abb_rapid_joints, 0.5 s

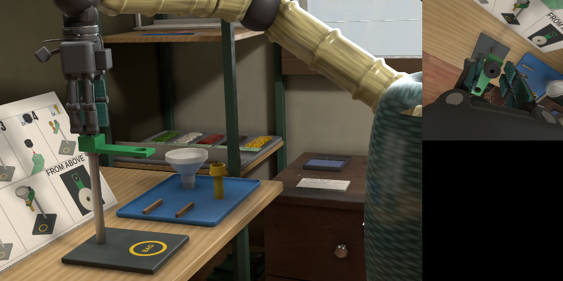R joints 124 9 84 83 -57 -94 -122, 669 184 256, 0 0 -100, 26 -97 0, 42. Torso joints 443. Camera -51 1120 487, 44 -87 -24, -90 -44 -5
MoveAbsJ [123.6,8.9,84.2,83.1,-57.0,-93.9,-121.5], vmax, fine, tool0;
g_MoveTo 42.2;
Set_torso [443.3];

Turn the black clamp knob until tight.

MoveAbsJ [118.7,9.1,90.8,83.2,-62.3,-98.2,-165.0], vmax, fine, tool0;
g_MoveTo 2.2;
